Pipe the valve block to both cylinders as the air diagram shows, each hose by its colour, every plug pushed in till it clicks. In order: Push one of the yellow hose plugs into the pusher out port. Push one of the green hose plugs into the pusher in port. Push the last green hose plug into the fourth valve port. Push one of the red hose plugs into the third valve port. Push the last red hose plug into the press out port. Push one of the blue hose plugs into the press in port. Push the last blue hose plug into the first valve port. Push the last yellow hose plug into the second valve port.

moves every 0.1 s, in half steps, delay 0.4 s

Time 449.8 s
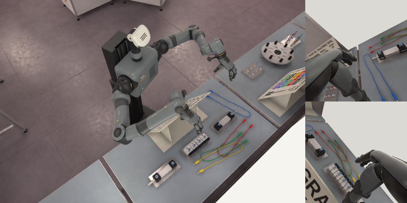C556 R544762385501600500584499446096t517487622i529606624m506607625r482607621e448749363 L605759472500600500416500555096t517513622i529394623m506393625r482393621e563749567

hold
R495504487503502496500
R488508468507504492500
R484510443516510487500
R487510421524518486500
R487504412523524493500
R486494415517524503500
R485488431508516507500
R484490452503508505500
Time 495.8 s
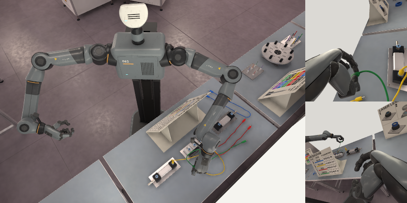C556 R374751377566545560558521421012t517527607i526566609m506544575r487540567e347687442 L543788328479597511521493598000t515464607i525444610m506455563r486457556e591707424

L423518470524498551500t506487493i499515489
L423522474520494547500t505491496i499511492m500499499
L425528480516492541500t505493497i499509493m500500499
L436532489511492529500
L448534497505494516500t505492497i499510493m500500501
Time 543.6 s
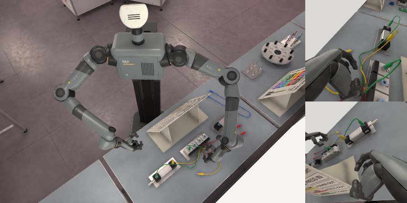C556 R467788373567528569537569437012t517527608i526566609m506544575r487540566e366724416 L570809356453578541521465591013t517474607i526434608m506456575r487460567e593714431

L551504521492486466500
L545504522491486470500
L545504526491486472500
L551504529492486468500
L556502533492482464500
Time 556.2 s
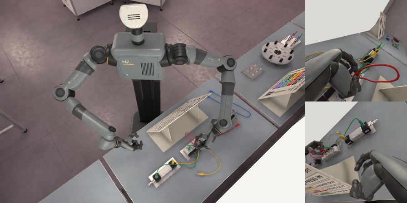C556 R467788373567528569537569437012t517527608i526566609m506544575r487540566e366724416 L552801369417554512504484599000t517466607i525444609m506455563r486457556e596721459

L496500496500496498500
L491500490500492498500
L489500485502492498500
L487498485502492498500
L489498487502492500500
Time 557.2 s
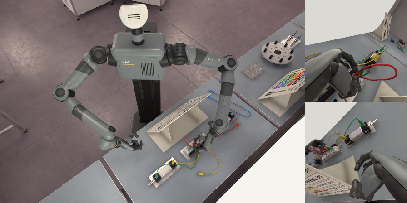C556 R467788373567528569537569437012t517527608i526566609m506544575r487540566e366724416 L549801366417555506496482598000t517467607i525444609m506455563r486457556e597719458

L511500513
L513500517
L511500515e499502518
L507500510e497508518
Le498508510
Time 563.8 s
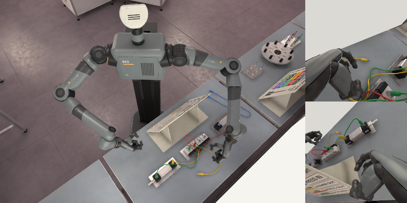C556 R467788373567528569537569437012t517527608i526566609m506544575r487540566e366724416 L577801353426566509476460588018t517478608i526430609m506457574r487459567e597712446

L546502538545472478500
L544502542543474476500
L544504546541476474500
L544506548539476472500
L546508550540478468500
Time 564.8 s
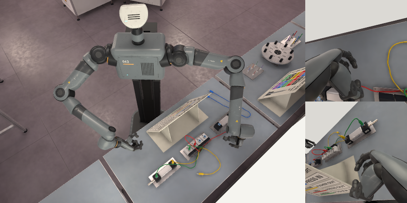C556 R467788373567528569537569437012t517527608i526566609m506544575r487540566e366724416 L604802374445577533423438515018t517478608i526430609m506457574r487459567e597702439

L549516570522494451500
L544518572518498451500
L543516568514502455500
L537516560510504462500
L529516552505506470500
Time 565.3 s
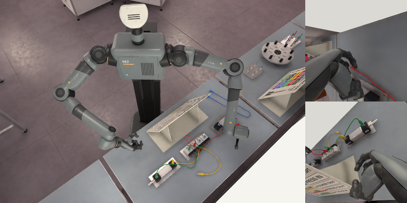C556 R467788373567528569537569437012t517527608i526566609m506544575r487540566e366724416 L618805391471582549404473488018t517478608i526430609m506457574r487459567e597705438

L522516539503504478500
L517514525501504486500
hold
L502502502500500498500
hold
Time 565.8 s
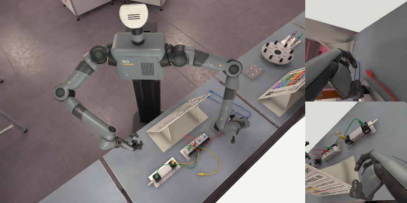C556 R467788373567528569537569437012t517527608i526566609m506544575r487540566e366724416 L630810409503581559402513488018t517478608i526430609m506457574r487459567e597708441

hold
L500512500500498500500e496508490
L500528500500494500500
L500540498502490500500
L500542498502490500500
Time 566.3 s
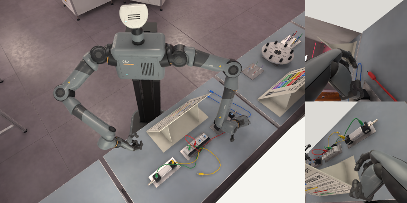C556 R467788373567528569537569437012t517527608i526566609m506544575r487540566e366724416 L633812412509580559402519489018t517478608i526430609m506457574r487459567e597710442

L500536498500494500500
L500528500
L500520502
L500514502
hold
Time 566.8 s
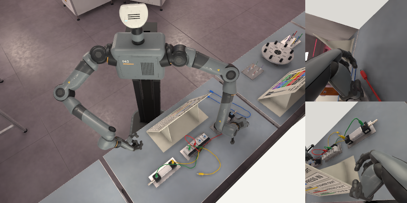C556 R467788373567528569537569437012t517527608i526566609m506544575r487540566e366724416 L633819412505580560403519483018t517478608i526430609m506457574r487459567e595717439

hold
Lt502502501
hold
Lt503499502i500503500
L502504498500506500500t502500501i500501499
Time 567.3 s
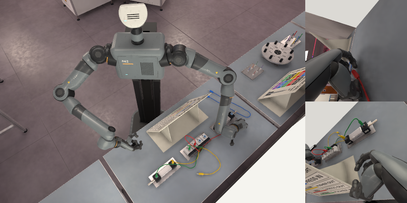C556 R466788373567528569537568437012t517527608i526566609m506544575r487540566e366724416 L633823411505580560404519482017t516476607i526430609m506457574r487459567e593721438

L506502494500514500500t502499501i500501499m500500499r500500498
L508502490500520500500i500501499m500500498r500500497
L509500488502524500500i500501500m500500497
L509498488500526498500
L506500490500528498500r500500499
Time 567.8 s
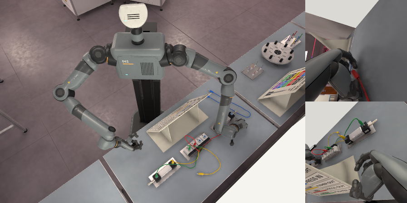C556 R467788373567528569537568437012t517527608i526566609m506544575r487540566e366724416 L633823411505580560403519484016t515476607i526431609m506457574r487459567e593721438

L504500492500528500500t501499500i500501500
L504500494500526500500
L504502494500526500500t501499500
L504502492500526500500t501499500
L504500492500526500500i500501500
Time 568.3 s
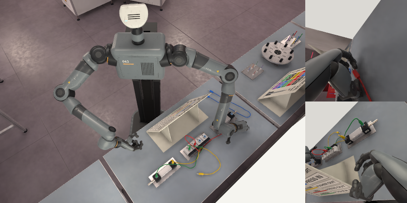C556 R467788373567528569537569437012t517527608i526566609m506544575r487540566e366724416 L635823408519580557402519506015t516476607i526432608m506457571r487459564e595718440

L506500494500528500500t501499500
L506502496500528502500
L506502494500526500500
L504504494498526500500t500499500
L502506496498526500500t500499501i500501501m500500504r500500503
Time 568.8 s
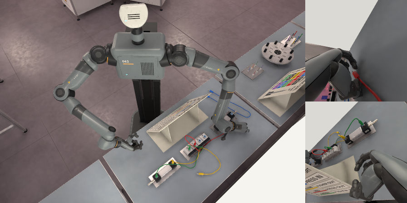C556 R467788373567528569537569437012t517527608i526566609m506544575r487540566e366724416 L637823406532580551406519530013t517475607i526433608m506457571r487459563e596715443

L504506496500522500500t501499500i500501500m500500503
L506508496500516500500m500500501r500500501e500496496
L506510498500510500500t501499500i500500501m500499501r500500501e500498498
L506508498i500500501
Lt502500501m500500501
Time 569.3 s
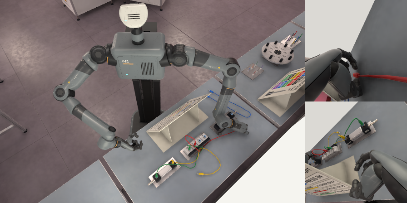C556 R467788373567528569537568437012t517527608i526566609m506544575r487540566e366724416 L638823404544580541417519552012t516474607i526434608m506457572r487459564e597712446

hold
Lt503500502
Lt502498501i500502500
L506502504t502496501i500505500
L506500506
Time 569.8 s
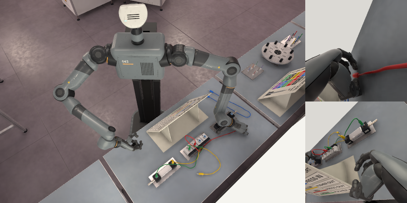C556 R466788373567528569537568437012t517527608i526566609m506544575r487540566e366724416 L638823403547580537422519559011t516473606i526435609m506456575r487459566e598711446

L506502504i500505500
L504504502t500498500i499505500
Li499505500
Lt500498500i499505500
Lt501500499i500501499
Lt501498499i500503498m500500497r500500497
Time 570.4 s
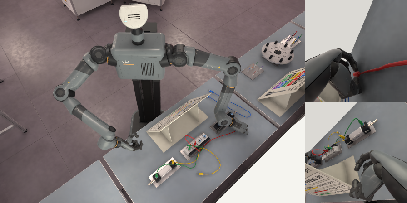C556 R467788373567528569537569437012t517527608i526566609m506544575r487540566e366724416 L639823404547580537422519559005t517469607i525440609m506456575r487459566e598711446

hold
Lt501496499i500504498m500500497r500500497
Li500504499m500500497r500500497
L500504502m500500497r500500497
Lt500498500m500500497r500500497
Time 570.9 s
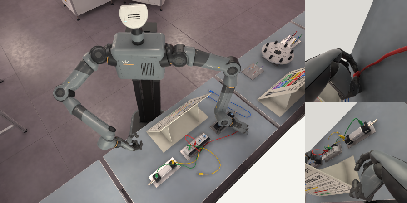C556 R467788373567528569537569437012t517527608i526566609m506544575r487540566e366724416 L639823403547580537422519559002t517469607i525443609m506456574r487459566e598711446

hold
Lt500497499i500504498m500500497r500499498
hold
hold
L500506502t501493497i499508496
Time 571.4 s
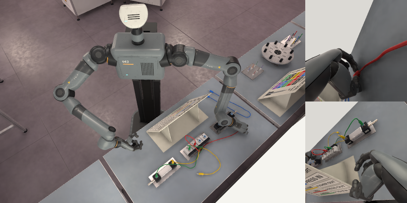C556 R467788373567528569537569437012t517527608i526566609m506544575r487540566e366724416 L639823404548580537422519559001t517467607i525443609m506456569r487459561e598711446

Lt502487494i499514492
L498502502t503483492i499517489m500499499r500499499
L498496502m500499498
L500488502t504483492i499518488r500499498
L502480502t505484493i499517489m500500498
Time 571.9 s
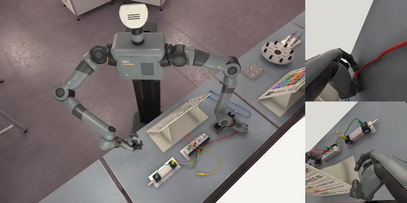C556 R467788373567528569537569437012t517527608i526566609m506544575r487540566e366724416 L640823403548580537422519559000t517467606i525444608m506456566r487458559e598711446

L500476502t504489496i499513492
L500476500t504494498i499508495m500499498r500500499
L500484500m500499499
hold
Li499509494
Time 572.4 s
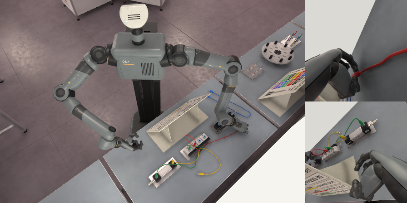C556 R467788373567528569537569437012t517527608i526566609m506544575r487540566e366724416 L639821404547580537422519559000t515465606i525445609m506455564r486457557e598709447

hold
L498498498500500502500
L492488494500504506500
L487480489499510512500
L479482489499516524500
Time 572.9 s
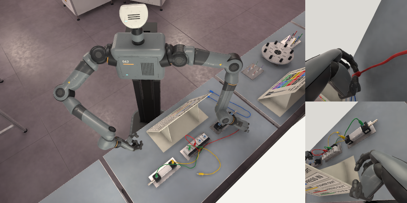C556 R467788373567528569537569437012t517527608i526566609m506544575r487540566e366724416 L639818404547580538421519559000t516466607i525445609m506454563r486457556e599706447

L475492489498520534500
L472496491496522542500t503492497i499510493m500500501
L472494493496524548500t504490496i499511492
L472492495497524552500t504488495i499513491
L474490497498520550500t504487494i499515489
